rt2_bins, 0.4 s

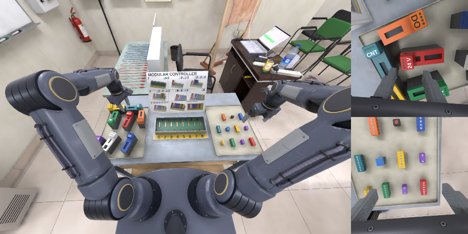R 400 -466 180, 0 0 -100, 0 -100 0, 110. L 537 293 169, -1 0 -100, -89 45 1, 44. Base. Head -2 54. Camera 46 -3 729, 58 -2 -81, -4 -100 0

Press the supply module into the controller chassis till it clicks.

0 128 128 128 128 128 128 0 132 127 98 129 128 163 153 128 128 128 128 128
